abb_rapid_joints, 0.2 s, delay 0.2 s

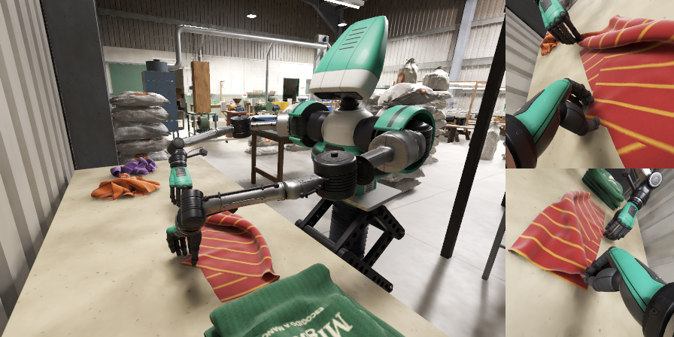R joints 92 49 -93 68 125 -68 -74, 579 -235 875, 1 -1 -100, 10 99 0, 0, tips 15 45 124, 22 53 126, 3 49 125, -13 47 121, -28 49 109. L joints 87 7 -89 29 123 -69 -78, 636 23 839, 0 -2 -100, 0 100 -2, 36, tips 15 -22 124, 21 -72 125, 4 -73 125, -13 -73 121, -27 -75 109. Torso joints 227. Base. Camera 771 614 1268, -46 -84 -29, -88 48 1
T_ROB_R: MoveAbsJ [92.2,48.5,-92.9,67.9,124.5,-67.8,-74.4], vmax, fine, tool0;
T_ROB_R: g_MoveTo 0.0;
T_ROB_R: Set_thumb [14.8,44.7,124.2];
T_ROB_R: Set_index [21.7,53.0,126.5];
T_ROB_R: Set_middle [2.9,48.7,125.1];
T_ROB_R: Set_ring [-13.0,47.2,121.4];
T_ROB_R: Set_little [-27.9,49.3,108.7];
T_ROB_L: MoveAbsJ [87.5,6.9,-89.1,28.8,123.0,-68.6,-78.0], vmax, fine, tool0;
T_ROB_L: g_MoveTo 35.8;
T_ROB_L: Set_thumb [15.0,-21.5,123.8];
T_ROB_L: Set_index [21.4,-71.7,125.3];
T_ROB_L: Set_middle [4.1,-72.9,125.0];
T_ROB_L: Set_ring [-12.7,-73.3,121.5];
T_ROB_L: Set_little [-27.2,-75.3,109.2];
Set_torso [227.1];
Set_base [0.0,0.0,0.0];

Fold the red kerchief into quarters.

T_ROB_R: MoveAbsJ [92.1,48.3,-92.9,67.5,124.6,-67.9,-74.5], vmax, fine, tool0;
T_ROB_R: Set_thumb [20.9,82.4,102.0];
T_ROB_R: Set_index [18.7,27.8,113.8];
T_ROB_R: Set_middle [4.9,39.0,119.6];
T_ROB_L: MoveAbsJ [86.5,4.0,-88.6,23.8,123.0,-69.3,-80.5], vmax, fine, tool0;
T_ROB_L: g_MoveTo 35.9;
T_ROB_L: Set_thumb [15.1,-20.6,124.8];
T_ROB_L: Set_index [21.0,-72.6,125.8];
T_ROB_L: Set_middle [4.1,-71.1,124.5];
T_ROB_L: Set_ring [-12.7,-72.9,121.5];
T_ROB_L: Set_little [-27.0,-75.1,109.2];
Set_base [0.0,0.1,0.0];
